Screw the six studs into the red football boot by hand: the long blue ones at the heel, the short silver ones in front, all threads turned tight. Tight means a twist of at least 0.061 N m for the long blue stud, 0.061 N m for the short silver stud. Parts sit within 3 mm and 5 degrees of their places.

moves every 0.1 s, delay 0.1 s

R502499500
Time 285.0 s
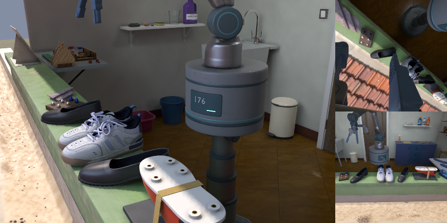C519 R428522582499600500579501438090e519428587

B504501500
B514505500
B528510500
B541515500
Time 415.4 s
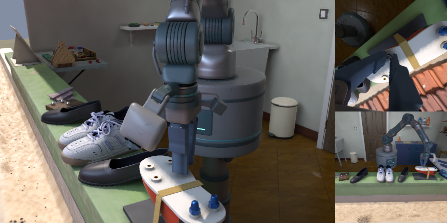C519 R503583399501600500450500413012e521457469

R497500504500549501500
R498500504500536501512
R499500503501520500500
hold
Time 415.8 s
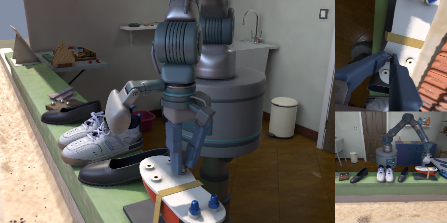C519 R502583400500600499406500465012e520456470

hold
R500499502500499500500
R498499501500492500500
R498498499500482500500
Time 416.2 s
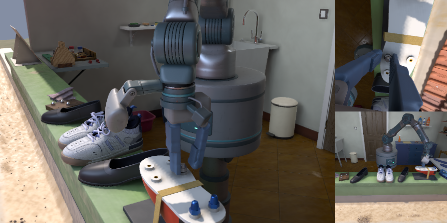C519 R502583400500600500404500471024e520457470

R499498497499464500500
R502498497499448500500
R504498498500441500500
R505498499500439499500
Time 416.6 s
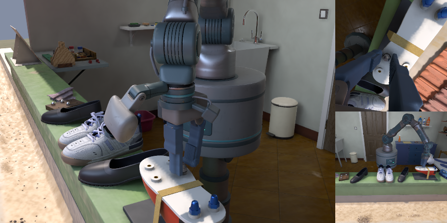C519 R502583398500600500429500429024e520457469

R505498500500439499500
R505499501499439499500
R506499502499439499500
R506499504500439499500
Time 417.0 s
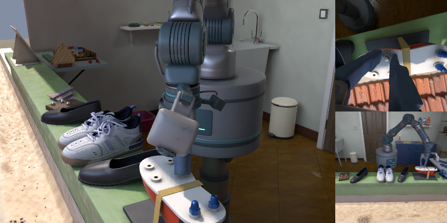C519 R505583398500600500522500402024e522457469

R505498505500439499500
R504498506500440499500
R502498506500440499500
R501499507500439499500
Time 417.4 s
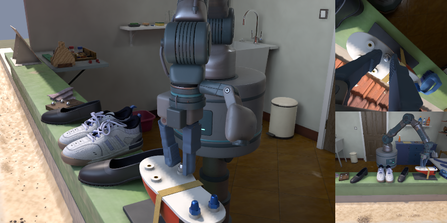C519 R506583399500600500584500446024e523456469

R500499507500439499500
R499498508500439499500
R498498507500439500500
R497499506500440500500
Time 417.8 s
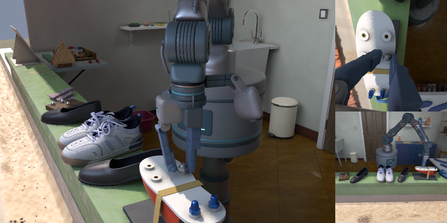C519 R507583402500600500590500543024e523454471

R496499505500440499500
R494499505500439499500
R494499504500439500500
R494499502500439500500
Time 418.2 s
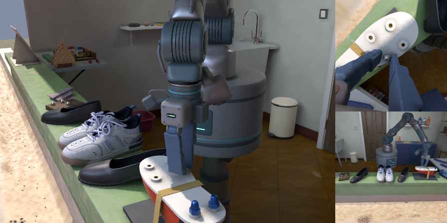C519 R505583403500600500534500594024e522454471

R495498500500439500500
R495499499500442500500
R497499498500455500500
R499499498500470500485
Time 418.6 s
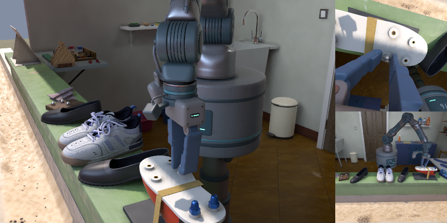C519 R503583403500600500449500586024e521455471

R501500499500485500500
hold
hold
R500501502
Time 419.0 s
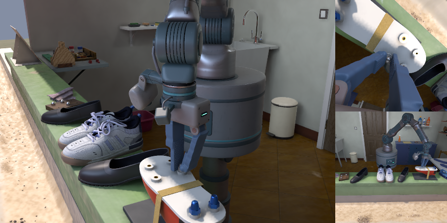C519 R503583402500600500427499569012e521456470

hold
R500501502499500499496
hold
hold
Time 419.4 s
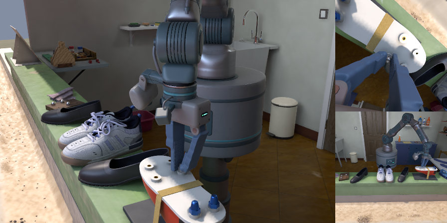C519 R503583402500600500427500568012e521455470

R500501502500512500500
R501501503500525500500
R502501503499539500500
R503501503499549500500
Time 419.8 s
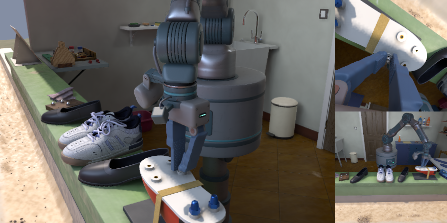C519 R503583402500600500439499579012e521455470

R504501502500555500500
R504501502500556500500
R504501501499556500500
R504501500499556500500
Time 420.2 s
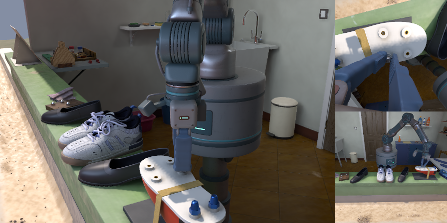C519 R504583402500600501509499600012e522455470

R503501499499556500500
R503501499499556501500
R502501498499556501500
R502501497500556501500
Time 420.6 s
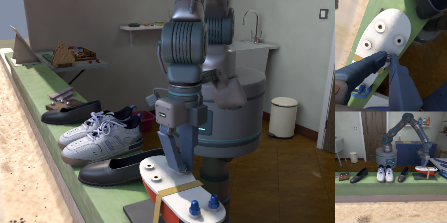C519 R506583402500600500584500554012e522455470

R501501497500556501500
R500501497499556501500
R499501497499555501500
R498501497499555502500
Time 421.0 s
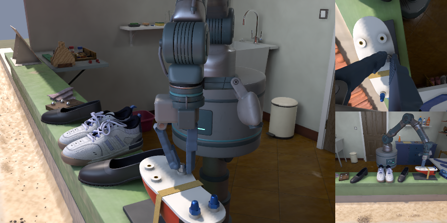C519 R506583400501600501599499486012e522456469

R497501497500556502500
R497501498500556501500
R496501499500556501500
R496501499500555502500
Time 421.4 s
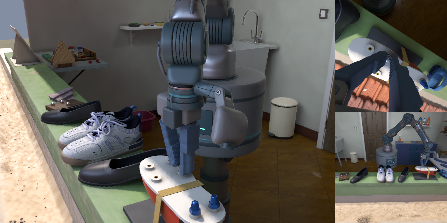C519 R505583399501600500559500419012e522457469

R496501500500549502500
R496501501500541502500
R497501501500532501500
R497501501501525501500
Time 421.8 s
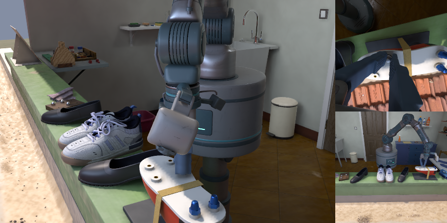C519 R504583399501600499493500400012e521457469

R498501501501519501500
R498501502500514501500
R499501502500509500500
hold
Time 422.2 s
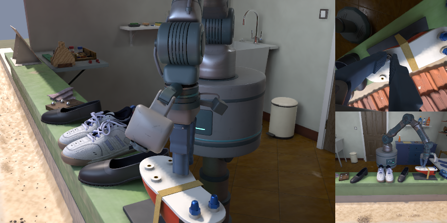C519 R504583399500600499465499406012e521457469

hold
R500499501500500500500
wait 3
R500499502500500500500
hold
hold
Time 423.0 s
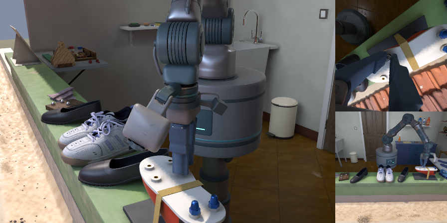C519 R504583399500600499464499407012e521457469

hold
R500499501500500500511
hold
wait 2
R500498502
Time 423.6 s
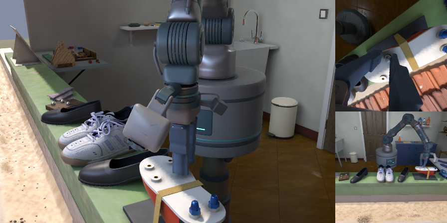C519 R504583398500600499464500407023e521457469

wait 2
R499497501500501500500
R498494500501502500500
R498487500
R498480503
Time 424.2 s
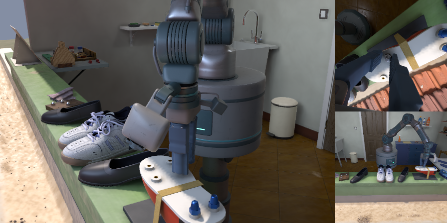C519 R503582398500600500463500407023e521457469

R491478517499499500500
R482481532499497500500
R473486546500497500500
R468490554501497500500
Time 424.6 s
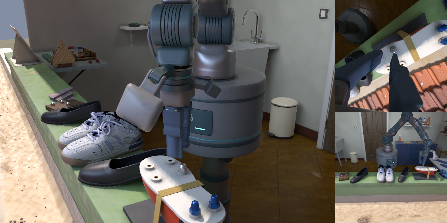C519 R499575404500600499465499406023e520450476

R466494558500497500500
R466495559500497500500
R465497560501497500500
R465498559501496500500
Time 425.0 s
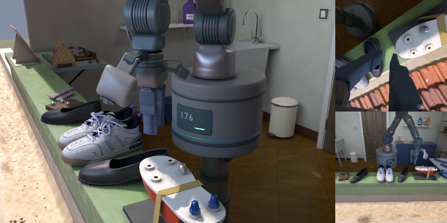C519 R486572428500600499469499405023e514441490

R465499559501496500500
R466499559501497501500
R466500559501497501500
R465501559501496500500
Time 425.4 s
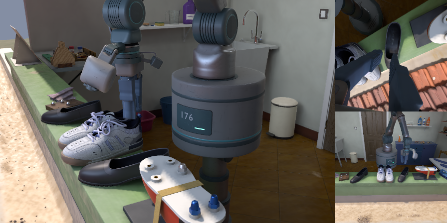C519 R471572452501600499474499404023e508436503

R465501559501496500500
R465501558501496501500
R466502558501496501500
R466503558501495501500
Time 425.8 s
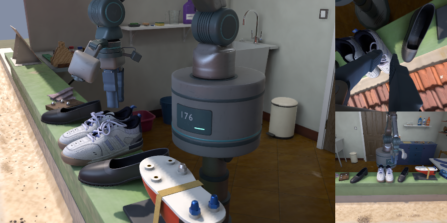C519 R456572477501600499479499402023e502433514

R466504558501495500500
R465504558501496500500
R465505558501496501500
R466505558501496501500
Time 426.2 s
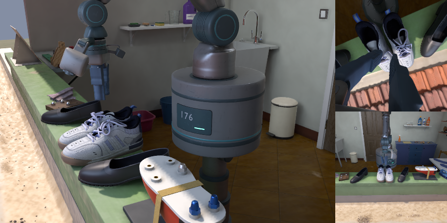C519 R440575504501600499486499401023e492435527

R466505558501497501500
R465506558501498501500
R465507558
R465508558501499500500
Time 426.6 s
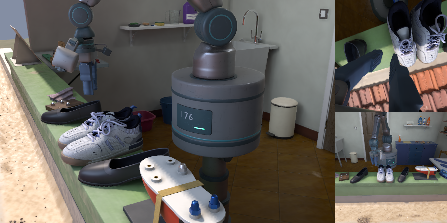C519 R427577526500600499490499400023e485438535

R466509557
R465510557501498501500
R466510557
R466511558501499501500
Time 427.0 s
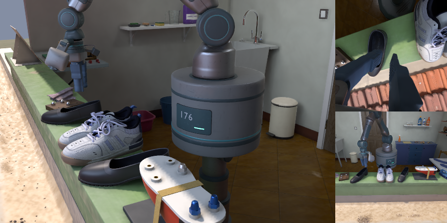C519 R413581550501600499492499400023e474445547

R466513557501499501500
R466516557
R466519556501499501500
R468521554
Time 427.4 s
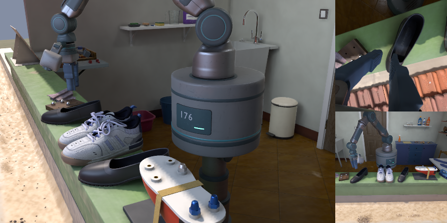C519 R399586574500600499493499400023e465455560

R473523546
R479523536
R486521523
R491518514
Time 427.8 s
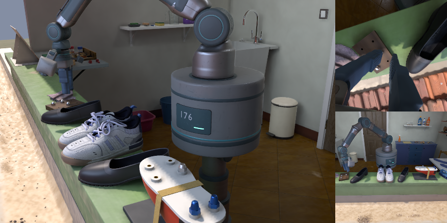C519 R387596594501600499494499400023e456470571

R496513506
R499508502
R501503501
hold
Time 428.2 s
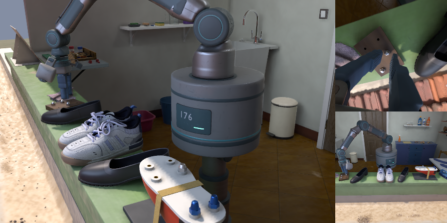C519 R385602597500600500494500400023e453476573

R501499500
hold
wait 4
R503498499
hold
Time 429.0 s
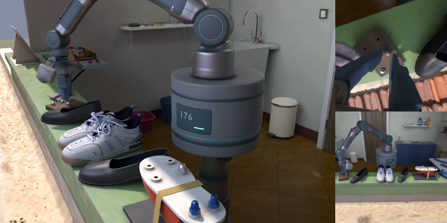C519 R384603597500600500494500400023e453477573

hold
hold
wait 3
R502504501500499500500
R503509502
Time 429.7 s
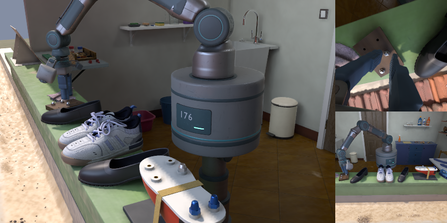C519 R385603597500600500494500400023e453476573

R503513502500499500500
R502511501500499500500
R502510501
R501507501500500500494
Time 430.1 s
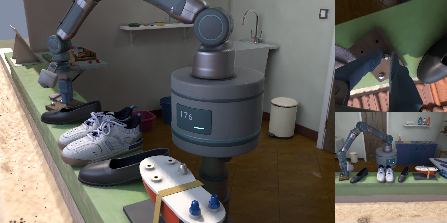C519 R385609598500600500496500400023e452480574

R501504502
R502502502
R502501502
R502501501
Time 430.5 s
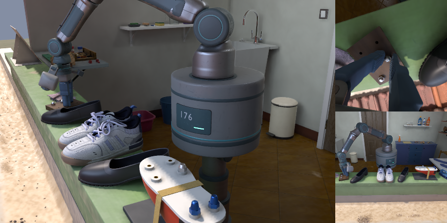C519 R385611598501600500496500400017e451482575

hold
R501500501500500500493
hold
R501500501500500500497
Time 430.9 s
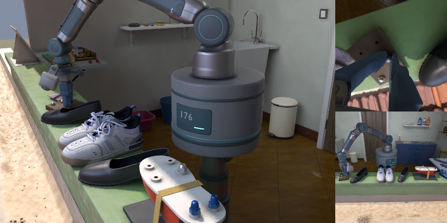C519 R385611599500600500496500400012e451482575

hold
hold
R501496500
R501492500
R502483500
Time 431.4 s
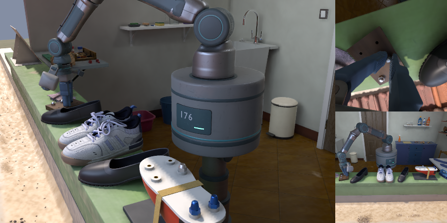C519 R385610599500600500496500400012e451482575

R503475498500499500500
R508468489500493500500
R515466476500487500500
R522467462500482500500
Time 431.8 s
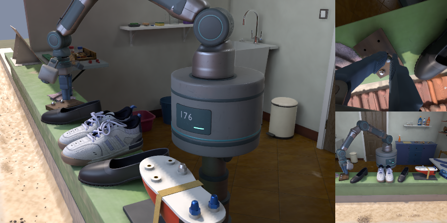C519 R386602597500600500500500400012e454475573

R528471451500478500500
R532477445499473500500
R534480443499468499500
R534484444499466499500
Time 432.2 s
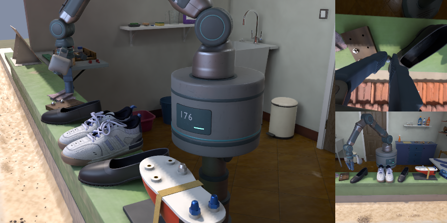C519 R397590578499600500531501405012e463458562

R534486443499466499500
R534487443499465499500
R533488443499465499500
R533489443499465500500
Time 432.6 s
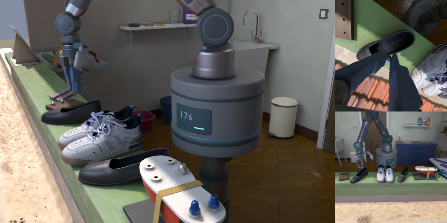C519 R410584553500600500573500432012e472447549

R533491443499466500500
R533491443499466499500
R533492443499465499500
R532492443499465499500
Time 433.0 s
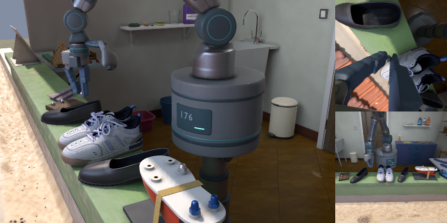C519 R423580529500600501597501475012e481440536

R532493443499465499500
R532494443499465499500
R531494443499465499500
R531494442499465500500
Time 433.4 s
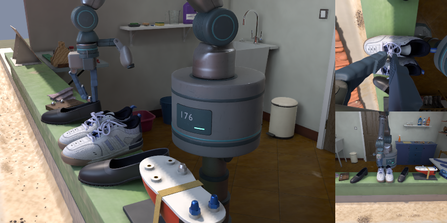C519 R438577502500600501595500532012e491436522

R531495442499465500500
R531495442499466499500
R530495442499466499500
R529495441499465499500
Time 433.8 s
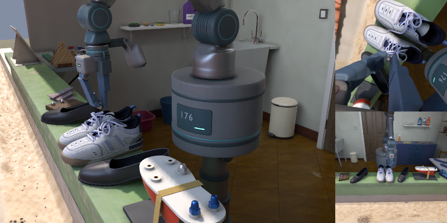C519 R449576481500600501572500570012e496436514

R530496441499465499500
R530497440499465499500
R530497440499465499500
R529497440499465500500
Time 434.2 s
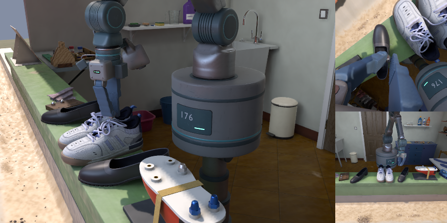C519 R461574456500600501529499596012e502438502

R529497440499466500500
R529497440499466499500
R529498439499466499500
R529499439498471499500
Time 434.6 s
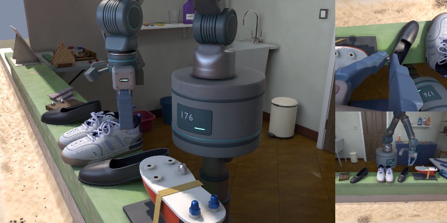C519 R473573431500600501479499598012e508443490

R529499441498476499500
R526498448499481500500
R521499457499484500500
R516499468499488499500
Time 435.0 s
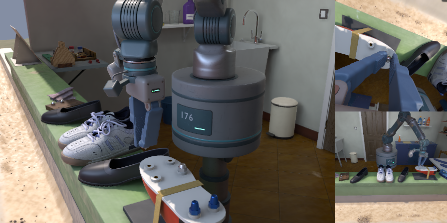C519 R485573407500600501445499583012e513451477

R511500478499492499500
R506499487499495500500
R504499493499497500500
R502499497
